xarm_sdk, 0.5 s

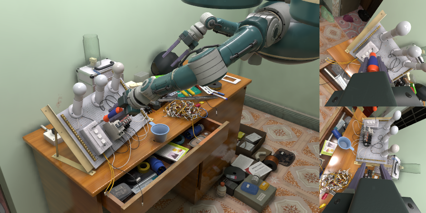R 439 96 431, 44 57 -69, 75 19 63, 42. L 395 465 344, 74 12 -66, 62 -50 61, 25. Camera -317 1025 909, 56 -65 -51, -75 -66 0
right.set_servo_cartesian([439.1, 96.1, 431.1, 137.8, -20.5, 121.8])
right.set_gripper_position(451)
left.set_servo_cartesian([395.0, 465.1, 344.0, 137.4, -26.7, 73.5])
left.set_gripper_position(268)

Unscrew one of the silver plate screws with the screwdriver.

right.set_servo_cartesian([439.3, 96.2, 431.1, 137.8, -20.5, 121.8])
left.set_servo_cartesian([395.5, 464.7, 344.9, 197.1, -45.3, -12.6])
left.set_gripper_position(0)
